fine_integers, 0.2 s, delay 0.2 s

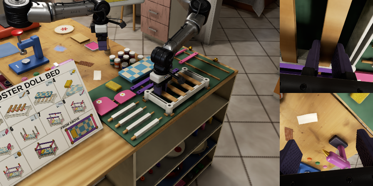R 301 -150 198, 0 0 -100, 97 -26 -1, 94. L 573 35 60, 0 0 -100, 41 -91 0, 23. Base. Camera 1442 -395 817, -73 28 -63, 35 94 1
30122,-14995,19846,-24875,-19113,39,9400,57275,3535,5964,-30687,-6527,-35,2279,0,0,0

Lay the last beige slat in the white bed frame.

30105,-15002,19874,-24876,-19112,41,9400,57275,3535,5967,-30687,-6528,-48,3579,-9,9,2
